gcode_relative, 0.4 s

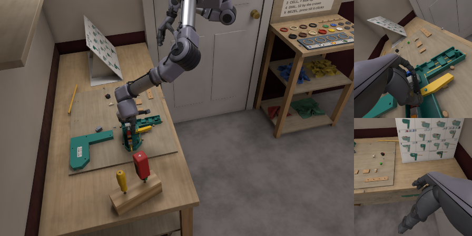R 222 -64 1049, -37 44 -82, 92 6 -39, 96, tips 15 -12 123, 26 105 124, 5 106 125, -16 106 122, -40 102 103. L 254 526 911, 1 -2 -100, -57 82 -3, 37, tips 15 -9 124, 23 -78 126, 5 -44 63, -12 -43 56, -28 -40 52. Base. Camera -216 1402 1846, 20 -71 -68, -97 -24 -4

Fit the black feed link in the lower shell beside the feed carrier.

T2 G91 G1 X0.0 Y0.0 Z0.0 A0.0 B0.0 C0.0 S40.0
T2 M100 (thumb) -0.6 6.4 0.0
T2 M100 (index) 0.0 -5.3 0.1
